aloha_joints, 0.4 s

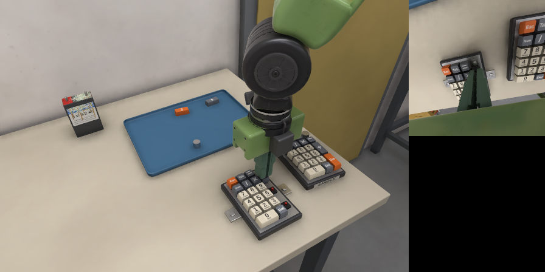R joints -5 29 125 0 26 51, 673 51 30, 0 0 -100, -72 -70 0, 4. Torso joints 550. Base. Camera 655 434 452, 24 -72 -65, -96 -28 -5
[-0.083, 0.497, 2.185, -0.001, 0.462, 0.882, 0.04, 0.550, 0.000, 0.000, 0.000]

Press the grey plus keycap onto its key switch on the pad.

[0.007, 0.513, 2.105, 0.000, 0.524, 0.454, 0.27, 0.550, 0.000, 0.000, 0.000]
